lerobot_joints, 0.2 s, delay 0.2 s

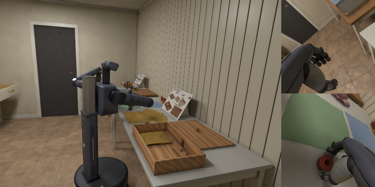R joints 76 2 -88 102 45 -74 59, 433 172 17, 0 0 -100, 74 67 0, 37, tips 15 20 124, 23 73 125, 6 72 125, -9 40 60, -21 40 55. L joints 81 121 -51 116 74 -99 60, 245 624 252, 0 0 -100, -34 -94 0, 50, tips 15 -14 124, 21 -79 125, 4 -79 125, -12 -80 122, -27 -82 109. Torso joints 573. Base. Camera -593 -1417 605, 58 79 -21, 81 -59 4
{"right_j1.pos": 75.7, "right_j2.pos": 2.4, "right_j3.pos": -87.6, "right_j4.pos": 101.5, "right_j5.pos": 44.9, "right_j6.pos": -74.1, "right_j7.pos": 59.1, "right_grip.pos": 39, "right_thumb_x.pos": 15.0, "right_thumb_y.pos": 20.3, "right_thumb_z.pos": 124.3, "right_index_x.pos": 23.5, "right_index_y.pos": 72.7, "right_index_z.pos": 125.4, "right_middle_x.pos": 6.0, "right_middle_y.pos": 72.5, "right_middle_z.pos": 125.3, "right_ring_x.pos": -9.5, "right_ring_y.pos": 40.3, "right_ring_z.pos": 60.4, "right_little_x.pos": -21.1, "right_little_y.pos": 39.6, "right_little_z.pos": 54.9, "left_j1.pos": 80.6, "left_j2.pos": 121.4, "left_j3.pos": -51.3, "left_j4.pos": 116.0, "left_j5.pos": 74.3, "left_j6.pos": -98.8, "left_j7.pos": 60.4, "left_grip.pos": 52, "left_thumb_x.pos": 14.9, "left_thumb_y.pos": -14.4, "left_thumb_z.pos": 124.0, "left_index_x.pos": 20.9, "left_index_y.pos": -79.4, "left_index_z.pos": 125.1, "left_middle_x.pos": 3.8, "left_middle_y.pos": -79.2, "left_middle_z.pos": 124.9, "left_ring_x.pos": -12.4, "left_ring_y.pos": -79.7, "left_ring_z.pos": 121.6, "left_little_x.pos": -27.3, "left_little_y.pos": -81.7, "left_little_z.pos": 109.3, "t1.pos": 572.8, "forward.pos": 0.0, "left.pos": 0.0, "turn_left.pos": 0.0}

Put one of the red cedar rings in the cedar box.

{"right_j1.pos": 77.6, "right_j2.pos": 2.1, "right_j3.pos": -85.4, "right_j4.pos": 102.2, "right_j5.pos": 47.3, "right_j6.pos": -76.1, "right_j7.pos": 58.6, "right_grip.pos": 23, "right_thumb_x.pos": 16.0, "right_thumb_y.pos": 34.4, "right_thumb_z.pos": 121.3, "right_index_x.pos": 22.6, "right_index_y.pos": 66.3, "right_index_z.pos": 123.9, "right_middle_x.pos": 6.0, "right_middle_y.pos": 65.7, "right_middle_z.pos": 123.8, "right_ring_x.pos": -9.5, "right_ring_y.pos": 41.3, "right_ring_z.pos": 56.5, "right_little_x.pos": -21.1, "right_little_y.pos": 40.7, "right_little_z.pos": 52.2, "left_j1.pos": 80.6, "left_j2.pos": 121.4, "left_j3.pos": -51.3, "left_j4.pos": 116.0, "left_j5.pos": 74.3, "left_j6.pos": -98.8, "left_j7.pos": 60.4, "left_grip.pos": 52, "left_thumb_x.pos": 15.1, "left_thumb_y.pos": -14.1, "left_thumb_z.pos": 124.1, "left_index_x.pos": 20.9, "left_index_y.pos": -79.2, "left_index_z.pos": 125.0, "left_middle_x.pos": 3.7, "left_middle_y.pos": -78.5, "left_middle_z.pos": 125.0, "left_ring_x.pos": -12.4, "left_ring_y.pos": -79.5, "left_ring_z.pos": 121.6, "left_little_x.pos": -27.2, "left_little_y.pos": -81.8, "left_little_z.pos": 109.2, "t1.pos": 572.8, "forward.pos": 0.0, "left.pos": 0.0, "turn_left.pos": 0.0}
